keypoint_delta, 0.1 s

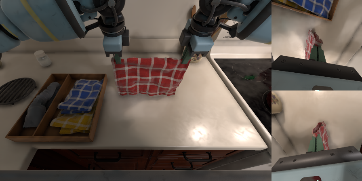R 183 253 375, 0 97 24, 0 24 -97, 2. L -64 253 375, 0 97 24, 0 -24 97, 3. Base. Head 0 49. Camera 1373, 0 75 66, 100 0 0

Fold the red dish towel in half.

R500521489500503492500501501 L500521489500501501500503492 B500500500
